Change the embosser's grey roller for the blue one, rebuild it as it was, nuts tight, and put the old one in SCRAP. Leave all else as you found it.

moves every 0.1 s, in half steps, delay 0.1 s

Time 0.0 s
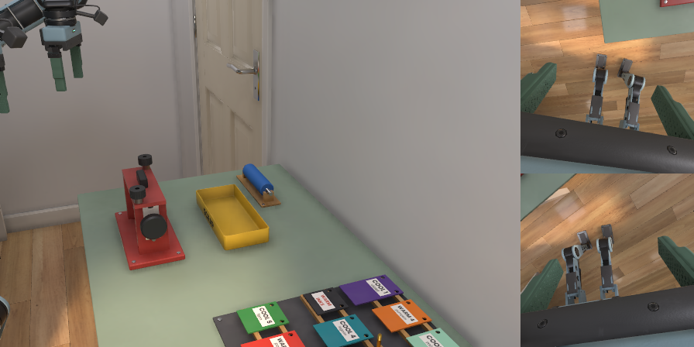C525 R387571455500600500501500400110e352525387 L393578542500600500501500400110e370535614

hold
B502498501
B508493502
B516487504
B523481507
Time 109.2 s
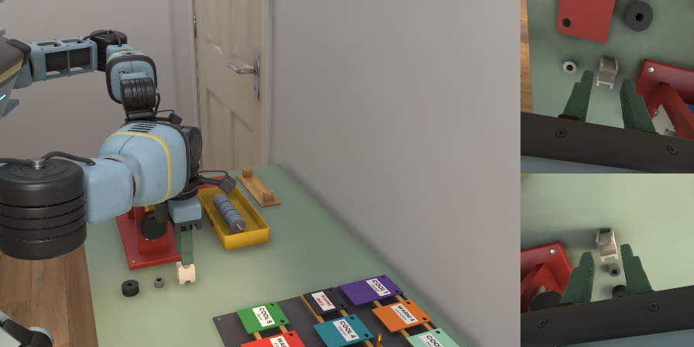C525 R466635452500600500537500407031e439572380 L434636531500600501535501406032e401571599

R500520500 L500522500
R500508500 L500508500
hold
hold
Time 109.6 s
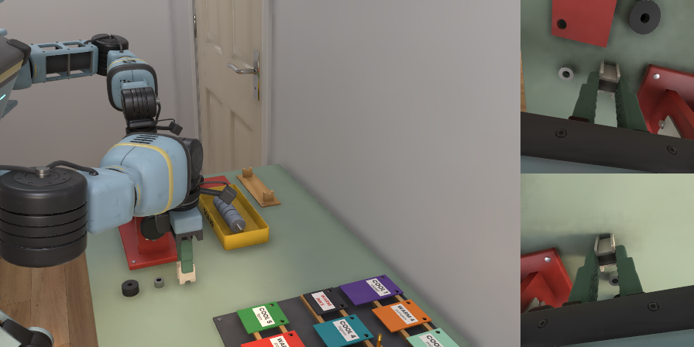C525 R466640452500600500537500407020e439574380 L433641531500600501535501406020e401573599

R500492500 L500490500
R500474500 L500474500
R500448500 L500448497
R498424501 L499426496
R488410514 L500412483e512456489
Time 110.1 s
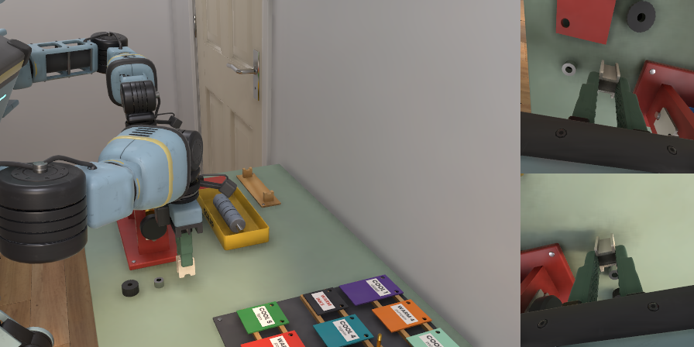C525 R466634452500600500537500407020e439571380 L434635531500600501535501406020e401571599

R474402532e504446519 L501406467e523450481
R462404546 L500404453e534450465
R455408553 L501406444e537450460
R452416553e505472524 L500416443e537452455
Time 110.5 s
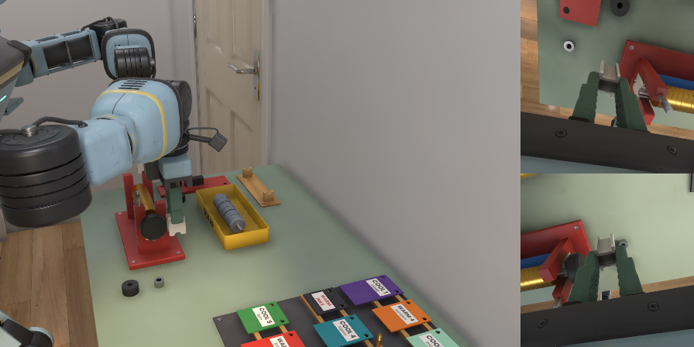C525 R461614458501600500537500407020e439561383 L434615525501600501535501406020e405561595

R455420551e504456542 L502428446498500501500e531456455
R461444544e501456542 L500450453
R467466539 L500470463
R475500526 L500498473
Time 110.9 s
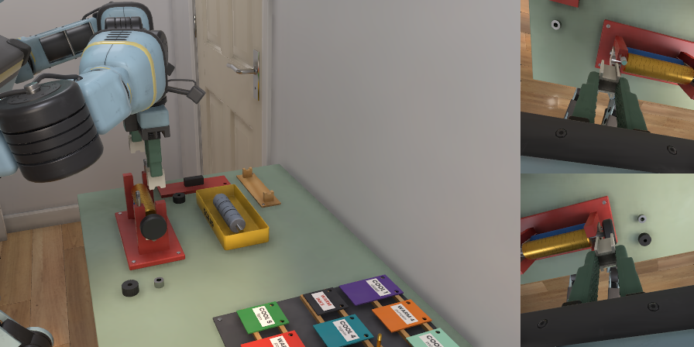C525 R452598468501600500537499407020e440551392 L434600513500600501535501406020e412552586

R486526515 L503520480
R495544506 L502540489
R498548504 L502544496
R500542500 L500540500
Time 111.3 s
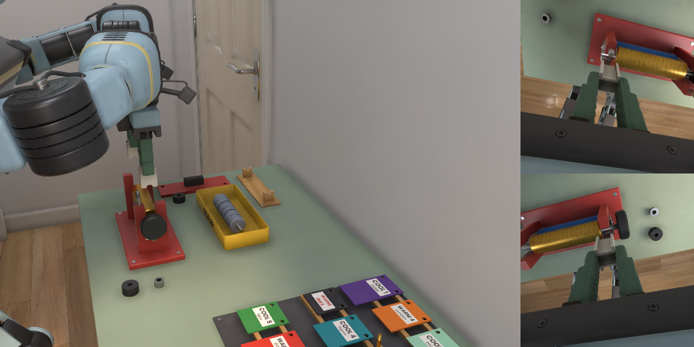C525 R448603472500600500537499407020e441554395 L434604509500600501535501406020e415554583

R500536500 L498534501
R500520500 L500520500
L500508500
R500500500
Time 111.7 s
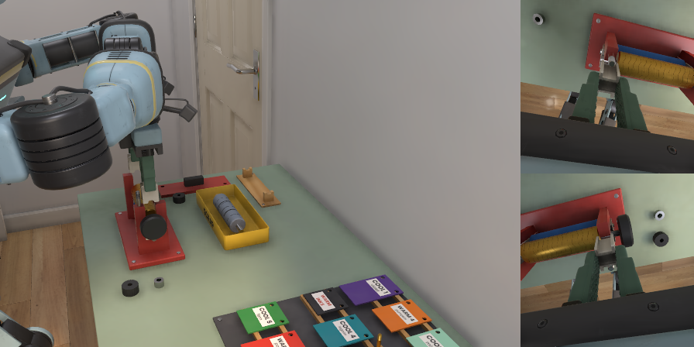C525 R448609472500600500537499407020e442557395 L434610509500600500535500406020e416557583

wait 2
R499502498 L501502502
R500506497 L500508503
R500510497 L500510503e498498501
R500510500 L498510501
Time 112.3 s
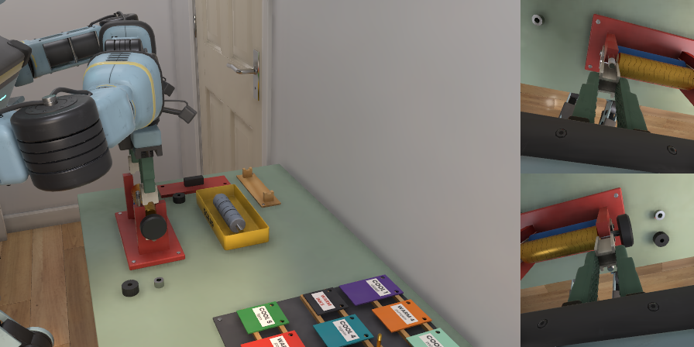C525 R448610472501600500537500407020e442557395 L434611509500600500535500406020e415557583

R498506501 L500506500
R498504504 L500506497501500502500
R498506504500498503500 L501506494
R499506506 L502508493
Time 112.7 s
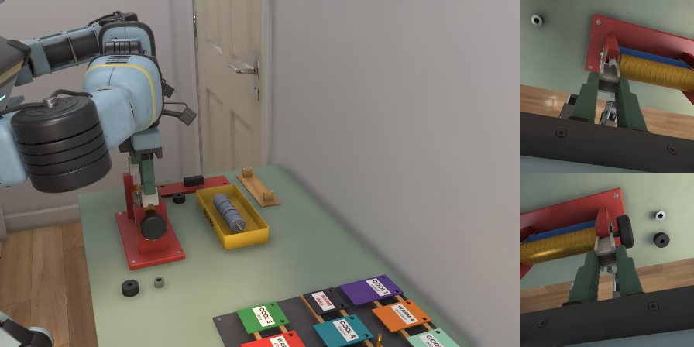C525 R448610472501600500537499407020e442558395 L434611509500600501535501406020e415557583

R500504503 L502510496
R500506500 L500508503
R499506498
hold
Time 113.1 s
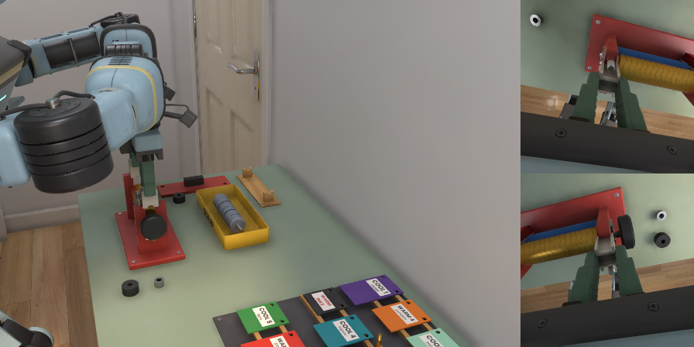C525 R448612472500600499537499407020e442559395 L434613509500600501535501406020e416557583

hold
R500510500 L500510500
R500522500 L500522500
R500528500 L500528500
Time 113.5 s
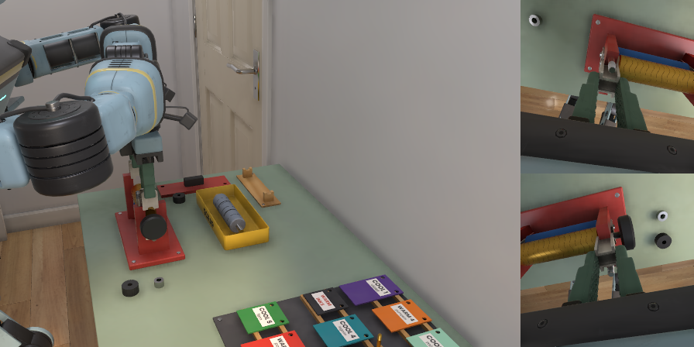C525 R448614472499600500537500407020e442560395 L434615509500600501535501406020e416559583

R500526500 L500526500
R500524500 L500524500
R500520500500500500510 L500520500500500500510
R500512500500500500508 L500512500500500500508
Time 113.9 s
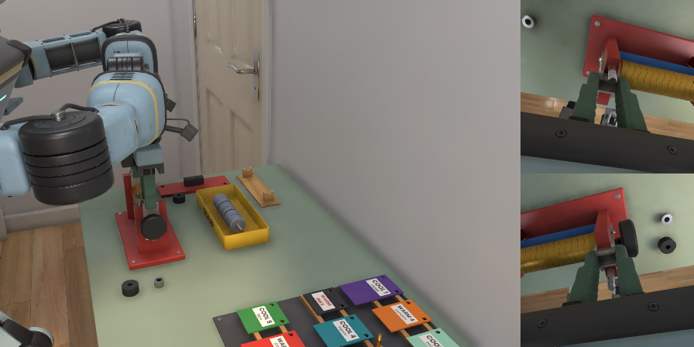C525 R448619472499600499537500407020e443563395 L434620509500600501535501406020e416562583

hold
hold
hold
hold
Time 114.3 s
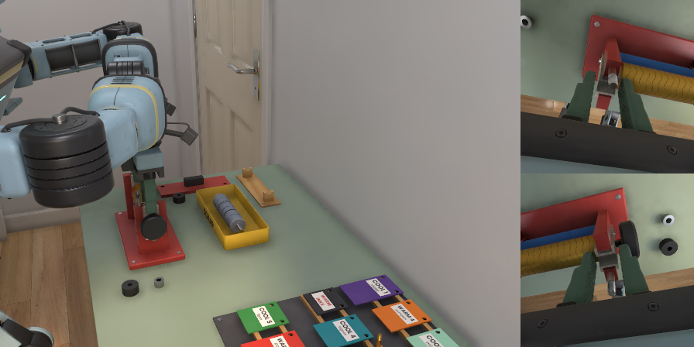C525 R448620472500600499537500407028e443563395 L434621509500600501535501406028e416562583

R500496500 L500496500
R500486500 L500482500
R502472499 L501460502
R502456496e496470495 L503432508500494500500
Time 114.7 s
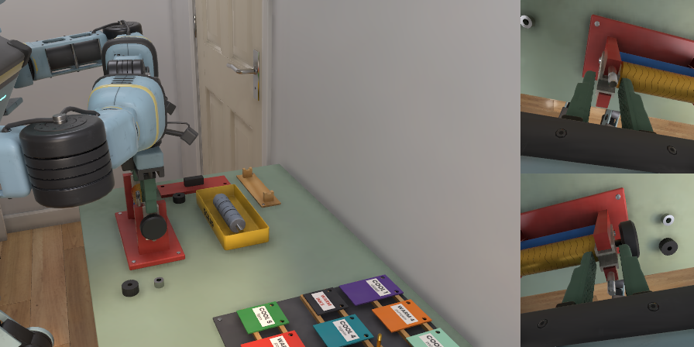C525 R448619472499600499537500407028e443563395 L434620509500600501535501406028e416561583

R502444493e496476495 L508414514500486500500e484450509
R506438485e493466488 L518424531500466500500
R511442477 L531452552500444500537
R517450462500502500500 L541500572500424500500
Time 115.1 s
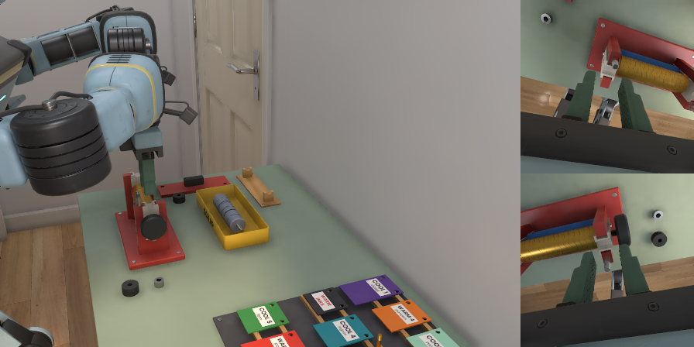C525 R448608470500600500538500407028e442557393 L436604512500600501547501412028e413553585

R522464449 L548538581500414500500
R526490434 L550562585500410500500e469528538
R528512427 L548570581502414499500
R528522430 L547574580502416499500
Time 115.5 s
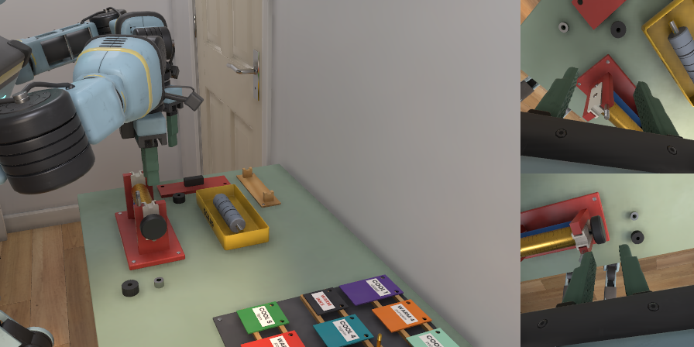C525 R453600460500600500537500407028e439554384 L446609529499600500589501454065e406556594

R524522438 L546574578502418499500
R520518450 L541564569502426499500
R516516458 L533554558500438500500e490518510
R513514468 L523538541500456500500
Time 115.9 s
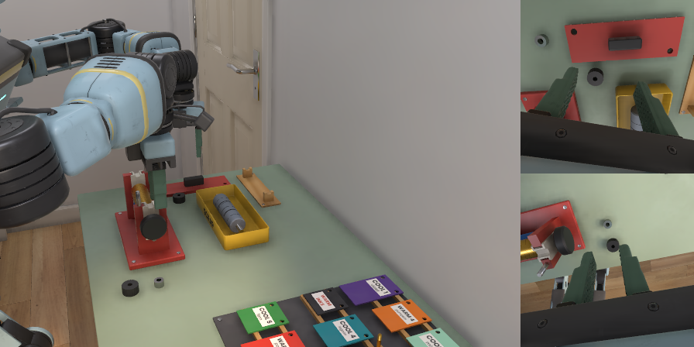C525 R458605447500600500537500407028e435558373 L455624545499600501599501512065e402564599

R508510477 L513522525502474499500
R504504489 L507510512502488499500
hold
hold
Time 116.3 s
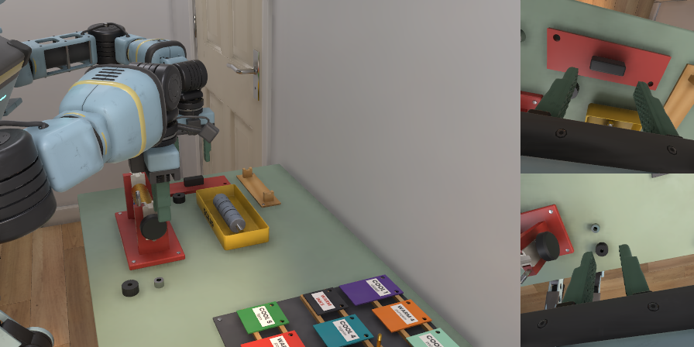C525 R460607441499600500537500407028e433559369 L458630551499600501594501535065e401566600

R500500500
L500502500
L502518499
L500536500
L499554498
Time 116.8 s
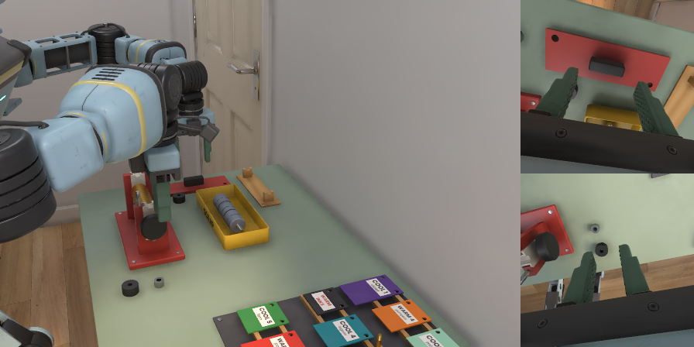C525 R460607441500600500537500407028e433559369 L459633551499600501594500535065e401567599

L499560498499500498500
L500552500
L500532500500500500476
L500516500
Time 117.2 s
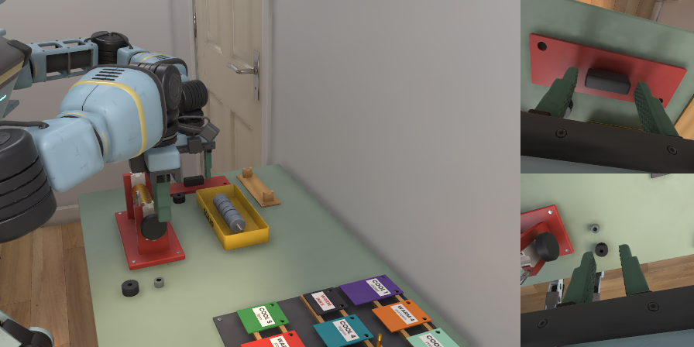C525 R460607441500600500537500407028e433559369 L458643551500600501594500535065e401572599

hold
hold
L500498500
L502484499
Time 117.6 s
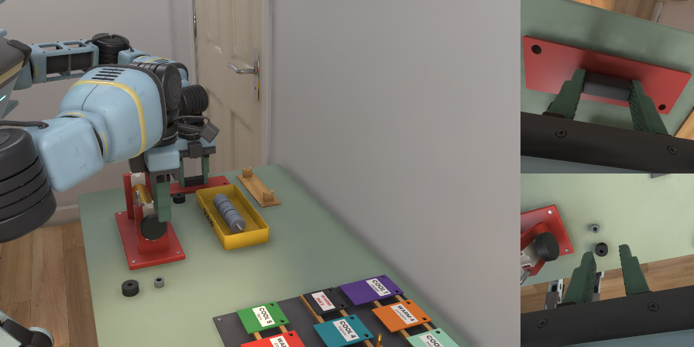C525 R460607441500600500537500407028e433559369 L458645551499600501594500535050e402572599

L502464499e498478501
L499438498e497468502
L499416498500502500500e495462504
L497402490500508500500e495464504
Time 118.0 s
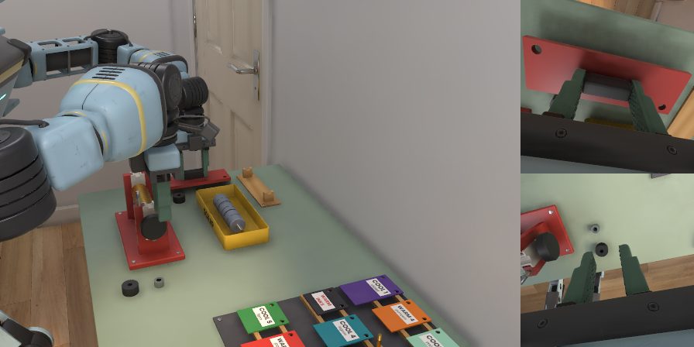C525 R460607441500600500537500407028e433559369 L458636551499600501594500535049e401567599

Re499494498 L493392478500516500500e499460498
L485396456500532500500e507456490
R500498500502500499500 L482406436500546500500e521458477
L475430416500562500500e529468469
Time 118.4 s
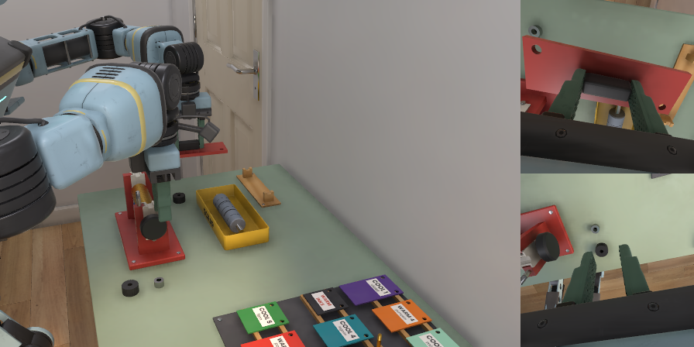C525 R460607442500600500537500407028e433558369 L456614544500600501598500518049e403558597

L472448401498572501500e537474460
L469468394501578502500e546478448
L468478389500580500500e549482441
L467484388498582501500e550488436
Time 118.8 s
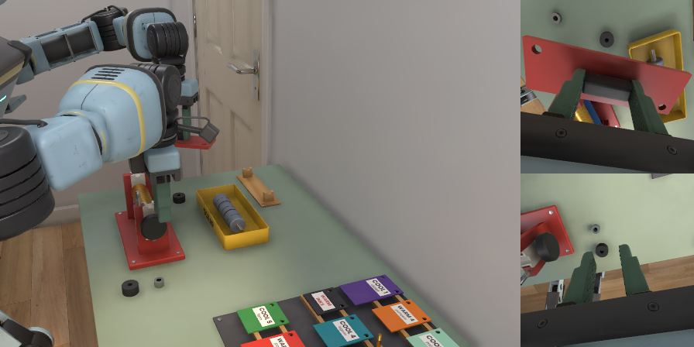C525 R460607441500600500537500407028e433559369 L451605526500600501596500472049e409554590

L468486389498582501500e549490429
L468486397500578500500e543490431
L471488404500572500500e539492429
L477502425500556500500
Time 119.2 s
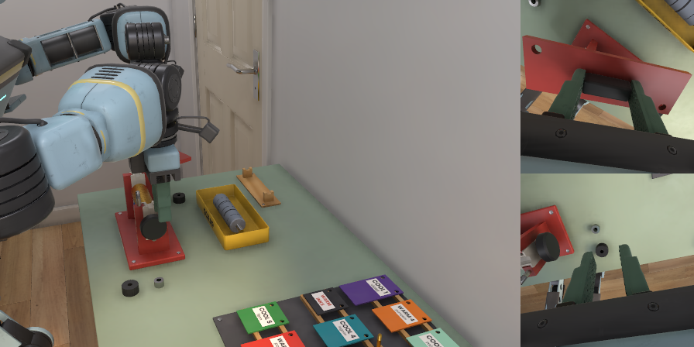C525 R460607441500600500537500407028e433558369 L444602503500600501563501423049e420552575

L485516449498538501500
L491526474498520501500
L496524488500508500500
L499514496
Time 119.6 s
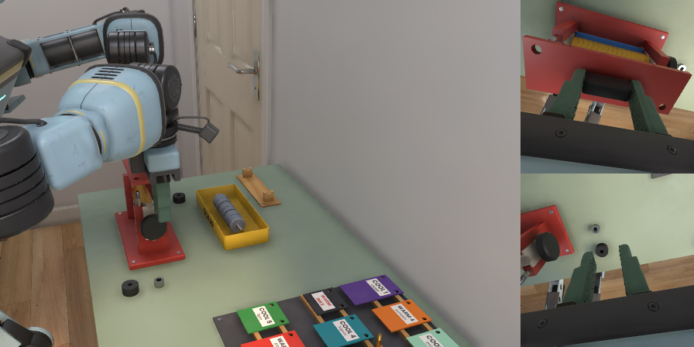C525 R460607441500600500537500407028e433558369 L441605491500600501536501407049e425553566

hold
hold
hold
L502504503499500498500
L504512502
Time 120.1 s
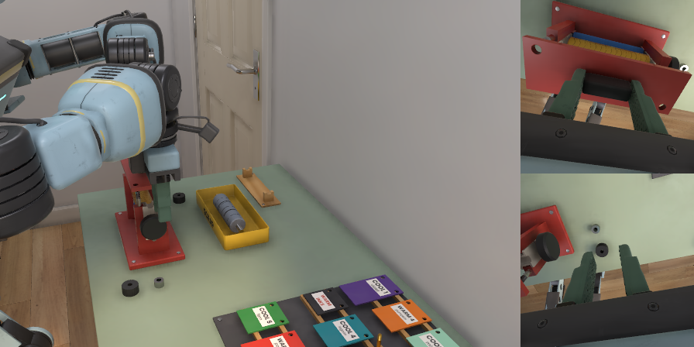C525 R460607441500600500537500407028e433558369 L441607490500600501535501406049e425554565

L504514502
L503512500
L500506500
hold
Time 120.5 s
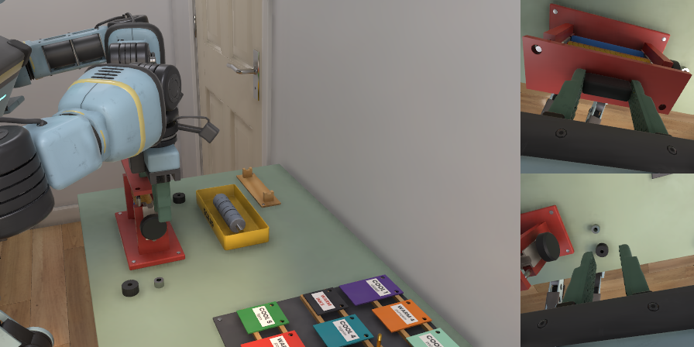C525 R460607441500600500537500407028e433558369 L441609491500600501535500406049e425556566

hold
L500508500
L500516500
L500522500
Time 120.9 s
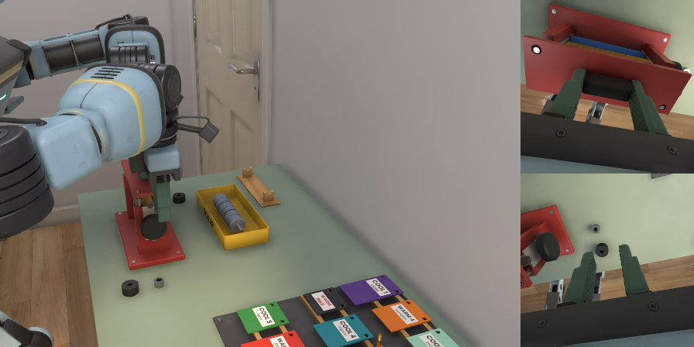C525 R460607441500600500537500407028e433558369 L441612491500600501535500406049e425557566

L500520500
L500518500
L500516500500500500513
hold
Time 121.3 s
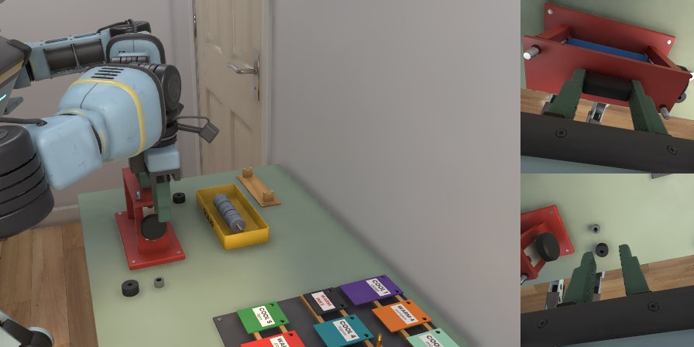C525 R460607441500600500537500407028e433558369 L441616491500600501535500406049e426559566

hold
hold
R500502500500500500505 L500498500
R495518504 L500482500
R492540509 L498460501e495474504
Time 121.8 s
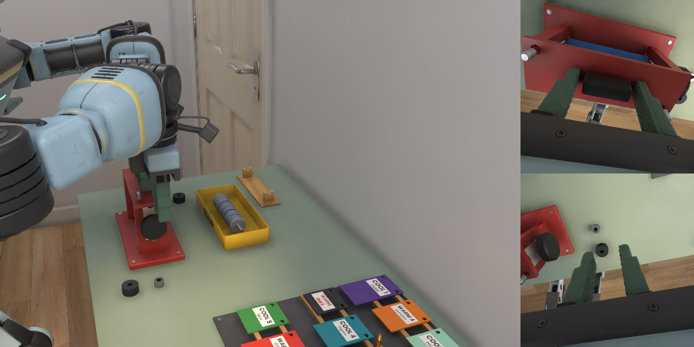C525 R460607442500600500537500407033e433559369 L441616491500600501535500406062e426559566

R488568514 L497436510e492462509
R484588519 L492424526500500500470e482460523
R483592520 L484440559e468470551
R484580519499500498500 L477466589
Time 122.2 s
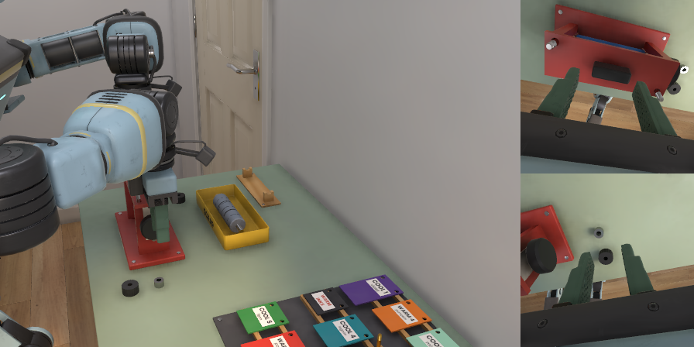C525 R457623445500600500537500407033e435567371 L440602495501600500535500406048e421551571

R488560514 L471488609
R493536510 L470500614
R495518504 L469516613
L469530610e417526586
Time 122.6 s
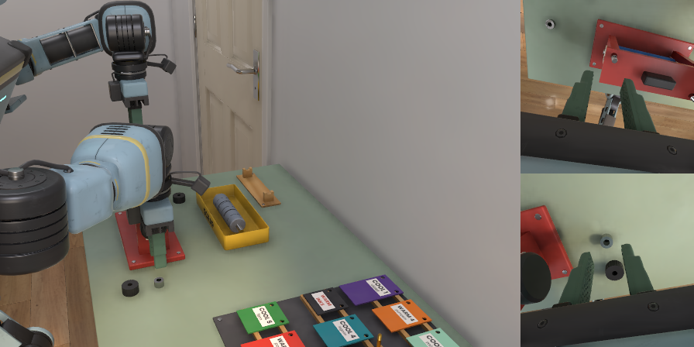C525 R455634448501600500537499407033e436572373 L434600518501600500535500406032e407555592

L472552600
L477572587
L483594565
L491602542
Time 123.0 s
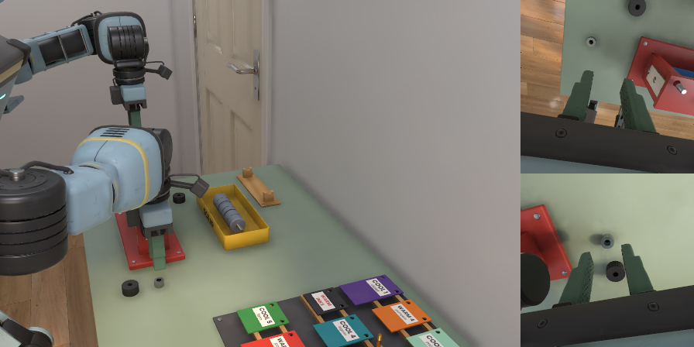C525 R455634447501600500537499407033e436571373 L429610536500600500535500406032e394561604

L495600521
L498584507e495526504
L500558500e503516498
L502536499
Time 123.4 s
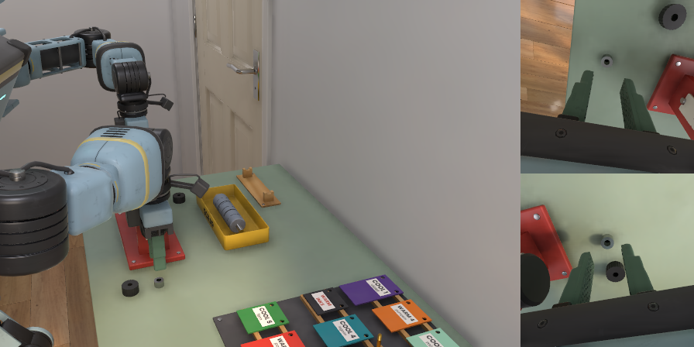C525 R455634447501600500537499407033e436572373 L427631542500600500535500406032e388570608

L500516500
R500502500 L500506500
hold
hold
